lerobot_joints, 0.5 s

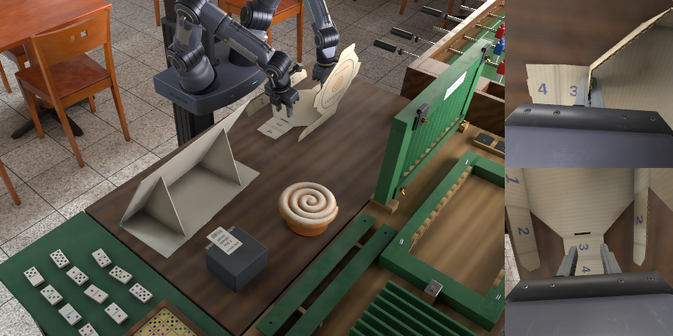R joints 1 33 9 91 -9 60 -79, 487 -141 72, -6 29 -95, 100 1 -6, 38. L joints -25 39 -15 100 -17 43 25, 485 119 15, 9 0 -100, 1 -100 0, 2. Torso joints 418. Base. Camera 1296 -1232 1046, -49 55 -68, 75 66 0
{"right_j1.pos": 1.5, "right_j2.pos": 32.7, "right_j3.pos": 8.6, "right_j4.pos": 91.5, "right_j5.pos": -8.5, "right_j6.pos": 59.9, "right_j7.pos": -78.9, "right_grip.pos": 34, "left_j1.pos": -25.2, "left_j2.pos": 38.5, "left_j3.pos": -15.1, "left_j4.pos": 100.2, "left_j5.pos": -16.7, "left_j6.pos": 42.8, "left_j7.pos": 25.2, "left_grip.pos": 2, "t1.pos": 417.8, "forward.pos": 0.0, "left.pos": 0.0, "turn_left.pos": 0.0}

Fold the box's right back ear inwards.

{"right_j1.pos": -0.6, "right_j2.pos": 48.2, "right_j3.pos": 4.5, "right_j4.pos": 58.2, "right_j5.pos": -10.9, "right_j6.pos": 81.1, "right_j7.pos": -82.0, "right_grip.pos": 34, "left_j1.pos": -24.9, "left_j2.pos": 39.4, "left_j3.pos": -15.1, "left_j4.pos": 100.5, "left_j5.pos": -16.7, "left_j6.pos": 41.8, "left_j7.pos": 25.3, "left_grip.pos": 0, "t1.pos": 416.8, "forward.pos": -0.1, "left.pos": 0.0, "turn_left.pos": 0.0}
